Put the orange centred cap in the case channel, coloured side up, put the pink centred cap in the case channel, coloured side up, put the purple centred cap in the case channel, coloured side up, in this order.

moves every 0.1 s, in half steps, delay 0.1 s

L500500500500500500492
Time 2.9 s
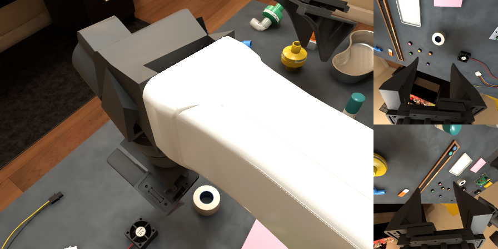C552 R558597368470590468511470405075 L502596304495590543435530430075

L495510506499498502500
L488524516496496505492
L475546534496492512500
L461570558495486521492
L447592580495482528500
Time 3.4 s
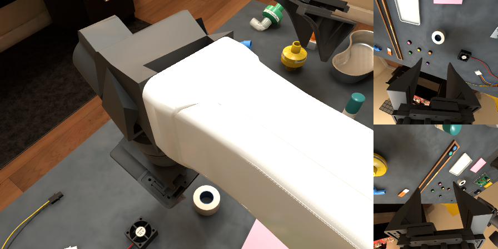C552 R558597368470590468511470405075 L502598306493590543434528430051

L435604601495478538492
L423600610499474546500
L419594609503472554500
L424580598506472556500
L432566581506472556500
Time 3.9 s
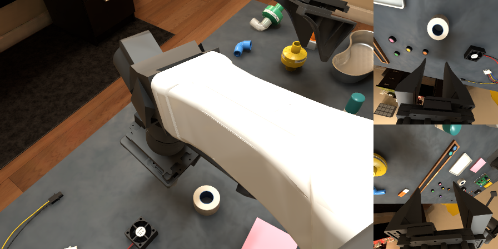C552 R558597368470590468511470405075 L496614319476590537436514425043

L442552564507472552500
L453540548507476545500
L462532532506478536500
L472524519
L480518510
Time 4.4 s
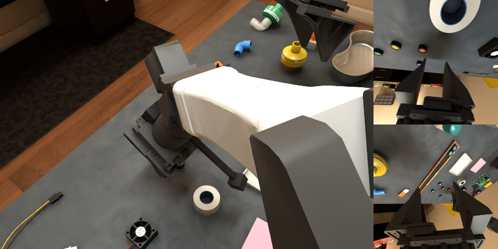C552 R558597368470590468511470405075 L489623328453581535442501419043

hold
hold
hold
L500512500500498503497
L506510502503498502500
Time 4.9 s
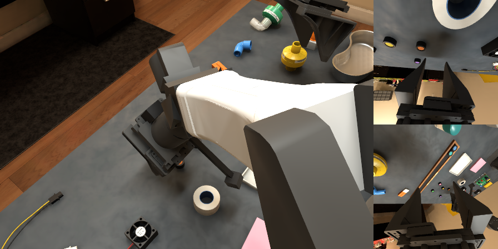C552 R558597368470590468511470405075 L487623329447578535445500417043

L513508509508496503500
L526514519509496504500
L536520529514494505500
L538526532517492507500
L533530529517492507497
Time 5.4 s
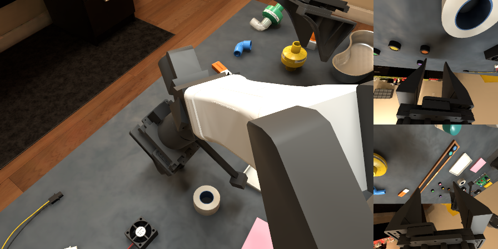C552 R558597368470590468511470405075 L490624331447576537445502417040

L521532522515490506500
L509532514
L500528510509492504500
L497522508
L498514506
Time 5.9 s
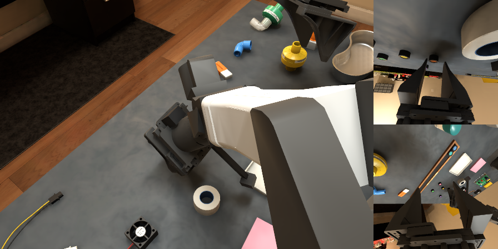C552 R558597368470590468511470405075 L494628334444573540447506415037

L498506506503498502500
hold
hold
hold
L500506500502498501479
hold
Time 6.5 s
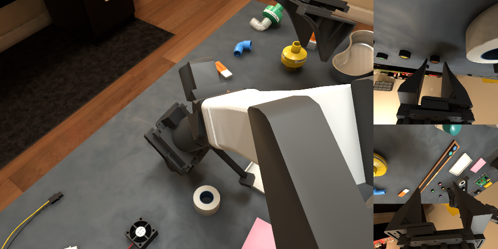C552 R558597368470590468511470405075 L494629335444572541447507415037

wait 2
L500490500502498501500
L500464503503498502494
L515440506506498502500
L541420512
L574418524506500502500
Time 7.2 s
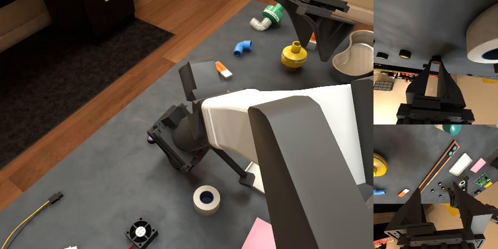C552 R558597368470590468511470405075 L494628335444572541447507415020

L613438535502502501500
L640468532496504499500
L658492523492506497500
L663502516491506499500
L660504517494506498500
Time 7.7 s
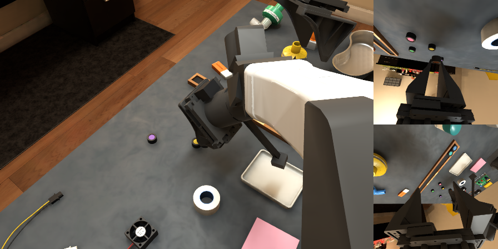C552 R558597368470590468511470405075 L512618341447571547442511419020

L656498519497506498500
L653492527500506497500
L645492528501506498500
L632496526501504498500
L612506522501502498500
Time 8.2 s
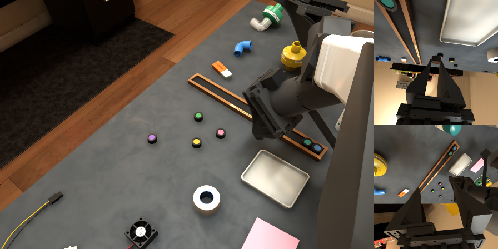C552 R558597368470590468511470405075 L541618346454573550435511425020

L588514521503500500500
L558526515
L531540505500496503500
L510544500499494504500
L501540498
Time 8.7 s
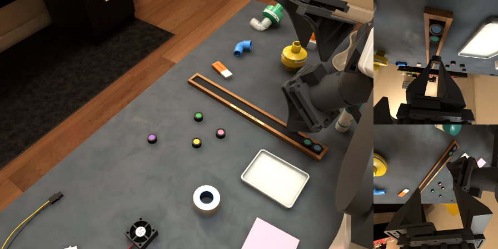C552 R558597368470590468511470405075 L557620348458574552432512427020

L497528500
L497518500502498501500
L497510500
L499506502
hold
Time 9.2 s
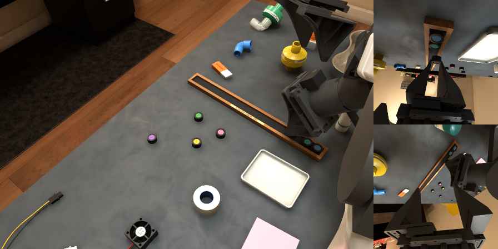C552 R558597368470590468511470405075 L557623348457574552433512426020

hold
L510514503501500498500
L518520506501500496500
L524524508500500493500
L526528509
L525528506
L523524506500502493500
L518512506502502494500
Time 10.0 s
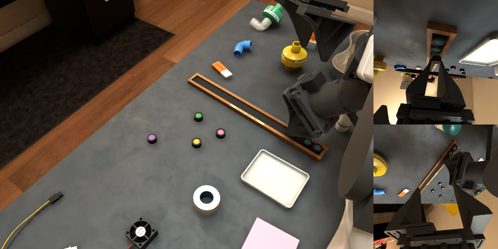C552 R558597368470590468511470405075 L559625349457574552434513426020

L513504507
L509502504
L507504500
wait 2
L503510500497500500500
L501516498496500502500
L500518497
L498520499495500504500
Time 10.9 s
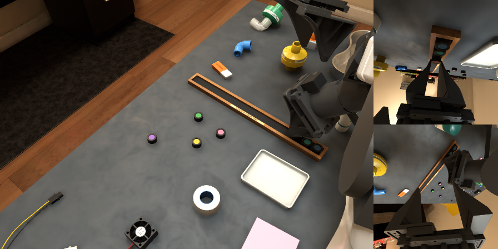C552 R558597368470590468511470405075 L559625350458574552434515427020

L498524499
L498526499495498504500
L498524499496498502500
L500520500
L500514500
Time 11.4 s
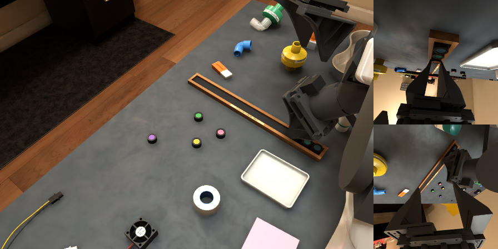C552 R558597368470590468511470405075 L559627349458575551434513426020

L500510500
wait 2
L500510500500498500511
hold
L502510501
hold
R502500501 L502506501
R509494511 L499482502501500498500
R520488524 L492456501501502498505
R534480542 L469446492498502499500
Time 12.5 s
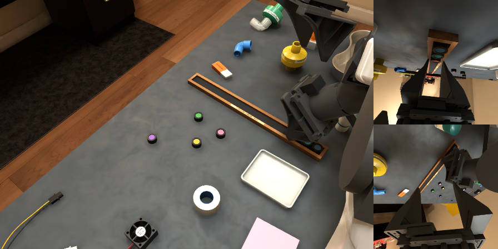C552 R558597368470590468511470405075 L559627350457575551434513426031

R545470557 L441438487496502499500
R553462560 L406434497501502498500
R552456557 L376438512507500497504
R547456548 L356456515506502499500
R540462536 L352478514503504502500
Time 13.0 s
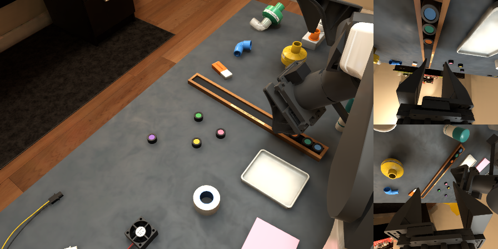C552 R564594378471591470507471405075 L547618350456574551436514425040

R531472522 L365488513
L385490516502510504500
L407490517505510504500
L428494515505510504503
L450512511502510504500
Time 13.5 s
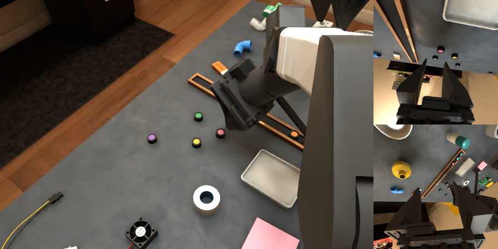C552 R569592382472591469509470405075 L524618352453573550437512423040

L468530507498508503500
L483534503
L492534501
hold
hold
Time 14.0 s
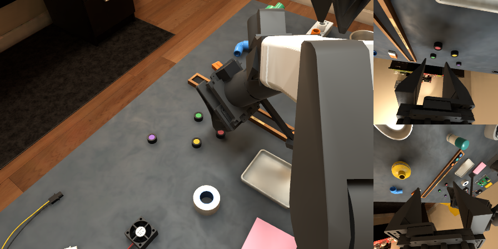C552 R569592382473591468510470405075 L519619353453572551435511425043

hold
L496520499
L495520496496502499497
L494528495496500499500
L492536494497498500500
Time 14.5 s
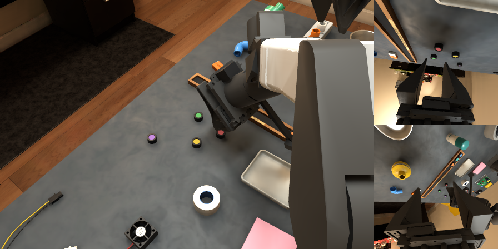C552 R569592382473591468510470405075 L519620353453572552435511425040

L490548493497496500500
L490558493
L489558495
L490552497500496500497
L490540500500498500497
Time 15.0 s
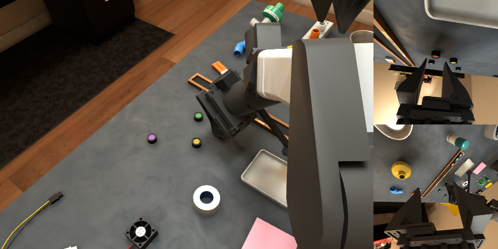C552 R569592382473591468510470405075 L519626352453572551435510425040

L490530503
L494518505
L495508506502498501500
L498506503
L496506502500500500500
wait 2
L496506502500500500480
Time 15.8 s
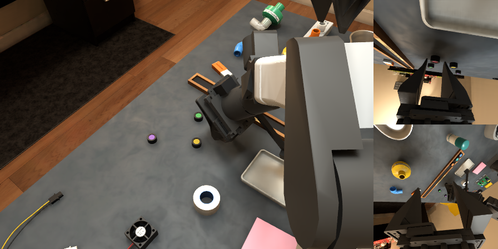C552 R569592382473591468510470405075 L518628353453572551435511425037

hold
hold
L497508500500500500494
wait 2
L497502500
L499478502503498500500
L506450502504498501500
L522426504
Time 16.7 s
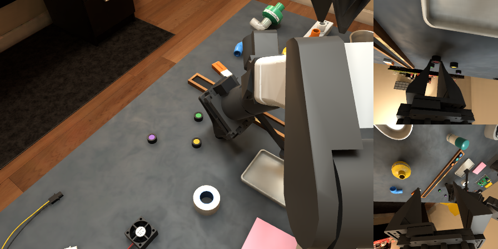C552 R569592382473591468510470405075 L518628353453571552435512425020

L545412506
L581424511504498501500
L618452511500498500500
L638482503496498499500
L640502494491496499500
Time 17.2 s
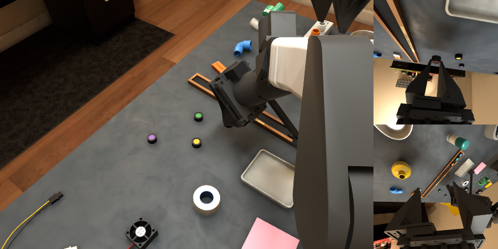C552 R569592382472591468510470405075 L526619355454571554434514426020

L626514492491494499500
L606516493
L586514500500490497500
L567516506504490498500
L542530503
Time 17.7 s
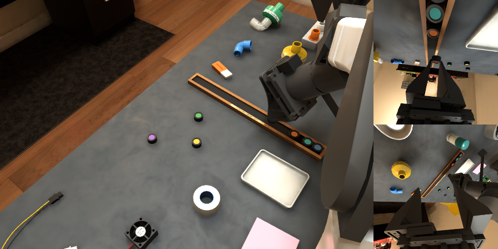C552 R569592382472591468510470405075 L549619355457574553432513427020

L521544495499492502500
L506544492
L499538492
L497526493
L498514496500498503500
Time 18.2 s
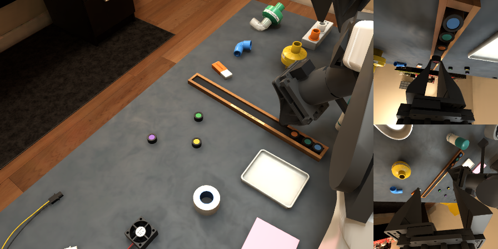C552 R569592382472591468510470405075 L555623355457574552435514426020

L498506499
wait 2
L498510499499498502500
L498516499497496500500
L500518497
L501520498
L500522497
L498522499496498502500
L498522499496498502500
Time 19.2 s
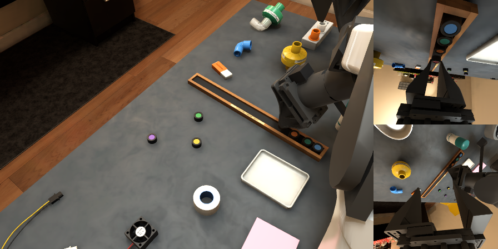C552 R569592382472591468510470405075 L554624354457574551436514425020

L498524499495498504500
L500526497493498503500
L500528497
L500526497496496502500
hold
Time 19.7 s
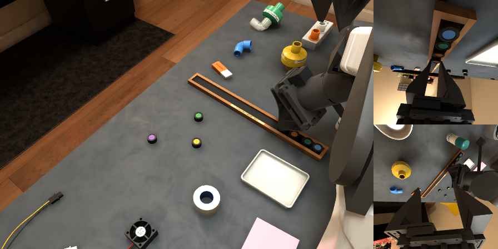C552 R569592382472591468510470405075 L554626354456575549436512424020

L500514500
L500508500
L500508500499498502500
hold
hold
L500508500499498502511
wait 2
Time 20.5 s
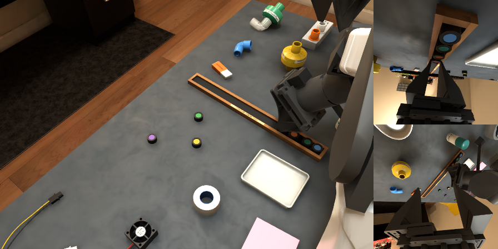C552 R569592382472591468510470405075 L554627354456575549436512424024

hold
L499492502499500502500
L496464505501500498500
L480448500500502500504
L455440490497502498500
L424436489
L384438493504502498500
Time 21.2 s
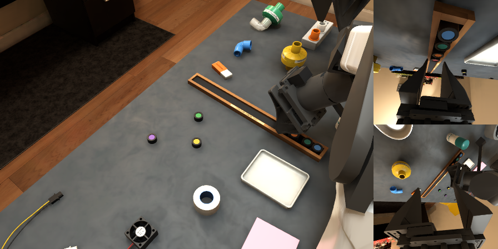C552 R569592382472591468510470405075 L553625354455575548436511424035

L356448498507502497503
L343472493506506502500
L339486490502508504500
L343490493504512505500
L341486494505512506503
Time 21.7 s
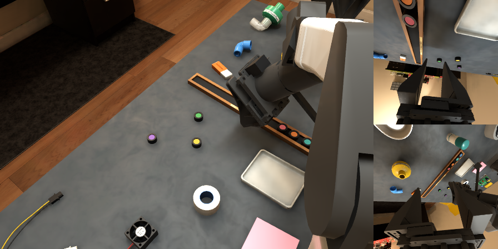C552 R569592382472591468510470405075 L530618352453574548440512421038

L340480496507514507500
L341480499506514509500
L343488505503514510500
L354492511503514510500
L368492516503514510500
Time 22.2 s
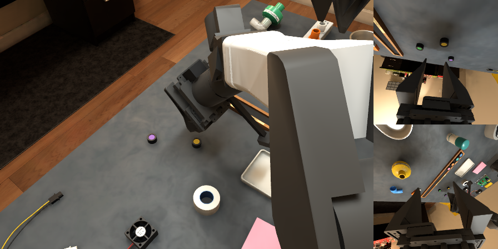C552 R569592382472591468510470405075 L501617350450573548440510421041

L388500515501514508500
L413516511500514507500
L435524505499512504500
L456528503
L472530502
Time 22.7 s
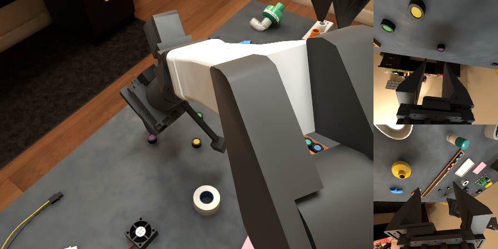C552 R569592382472591468510470405075 L482618349449571548437507422041

L484530501499508502500
L493530500
hold
hold
hold
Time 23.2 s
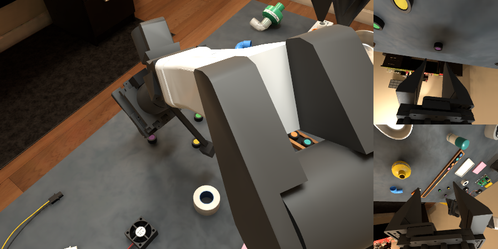C552 R569592382472591468510470405075 L479620350449570550435507424041

hold
L496528495496498499500
L494538491497496500497
L493550490497494500500
L492560487
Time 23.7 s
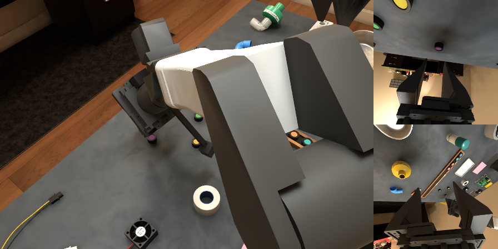C552 R569592382472591468510470405075 L479620350449569551435507425038

L491560489497492500500
L489552492
L486540495
L487528498
L490516500502496501500
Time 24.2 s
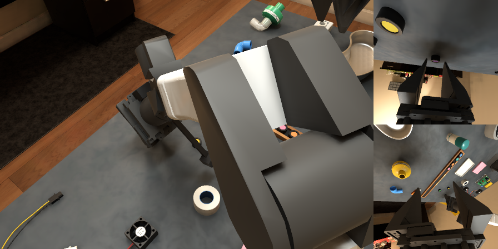C552 R569592382472591468510470405075 L479627349449570549435506424038

L493508503
L494506501500498500500
hold
hold
L496508499500498500479
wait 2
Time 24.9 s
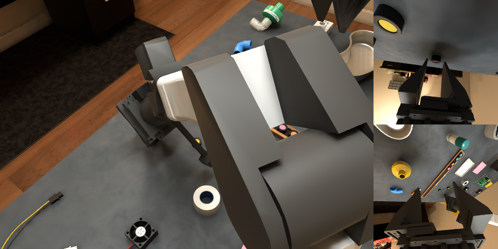C552 R569592382472591468510470405075 L478627350448569550435507424024

L496508499500498500494
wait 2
L496492502502498501500
L498464506503498502500
L510438510505498504500
L532420511
L564412514506496502500
L603420518
L635448521504498498500
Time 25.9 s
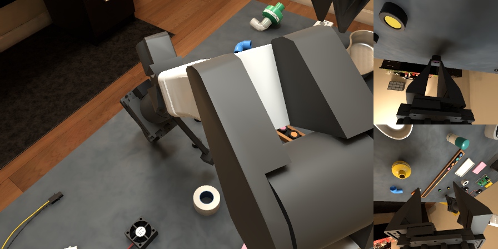C552 R569592382472591468510470405075 L481623350448570550435506424020

L652488518498496496500
L659510516493494493500
L655510513495492494500
L655504518497490493500
L655500521
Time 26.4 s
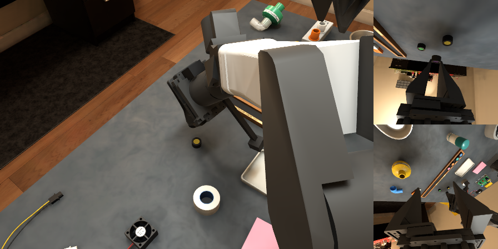C552 R569592382472591468510470405075 L506619355452571552432508427020

L652500518501488496500
L647498515501488496500
L635500511501488496500
L617502508
L599508510501488498500
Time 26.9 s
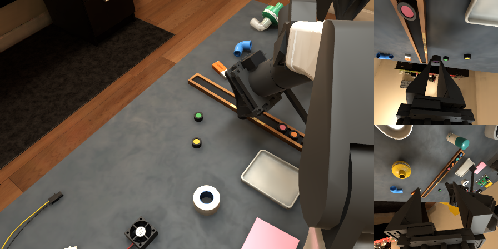C552 R569592382472591468510470405075 L534618359456572554432512428020

L580514516506490499500
L556526511
L530542499502492501500
L511546491498492503500
L499542492
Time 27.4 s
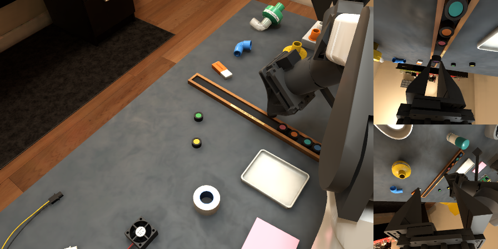C552 R569592382472591468510470405075 L549620360456572554434514427020

L496534492
L496522492499498502500
L498512496
hold
hold
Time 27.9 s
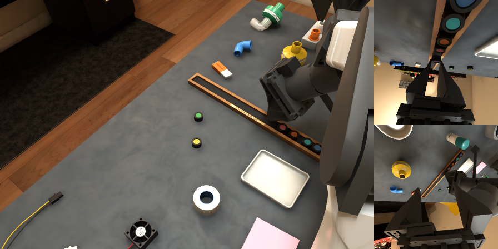C552 R569592382472591468510470405075 L549623359455573552435514425020

L500514497499500502500
L500520497496500502500
L500524497493500503500
L500526497
L498528496
L498528496493500503500
L500526497494498501500
L500526497
L501528496494496501500
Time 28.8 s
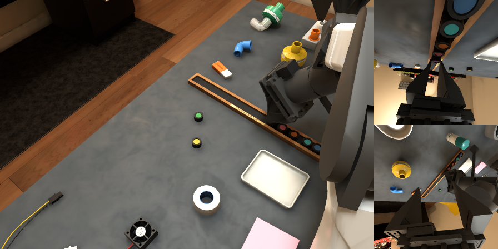C552 R569592382472591468510470405075 L549625359455573551435512425020

L501528496
L501518498497496500500
L500510500
L500508500499498502500
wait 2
L500508500499498502511
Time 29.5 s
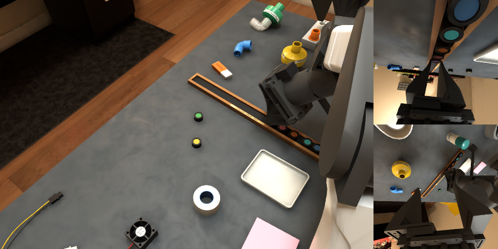C552 R569592382472591468510470405075 L549627359455574550436512424020

hold
hold
hold
L500494500500500500505
L499466502503500500500
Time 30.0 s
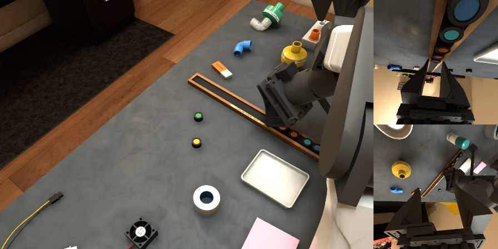C552 R569592382472591468510470405075 L549627359455574550436512424036

L500434497503500500506
L499400487506498499500
L498374469506502502505
L490368441505508506500
L488378427507518510503
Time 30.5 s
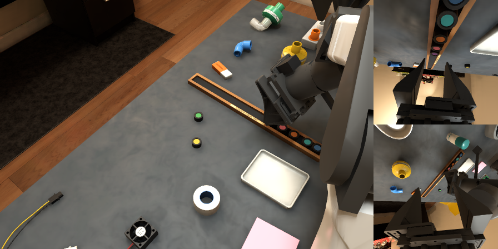C552 R569592382472591468510470405075 L548619357454574550436511424047

L491400427514528515500
L491430434518538520500
L490458449518544523500
L495468472521544522500
L500470493523540519500
